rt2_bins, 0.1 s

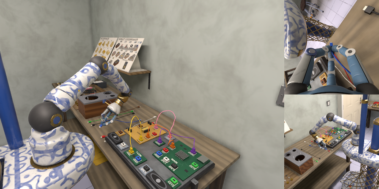R 374 232 73, -72 -4 -69, 69 6 -72, 0, tips 0 -8 145, 7 4 146, -6 2 145. Base. Camera 17 -637 588, 57 75 -33, 80 -60 2

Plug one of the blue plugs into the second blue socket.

0 129 129 142 130 108 128 255 128 128 128 128 128 128 128 128 128 128 128 128
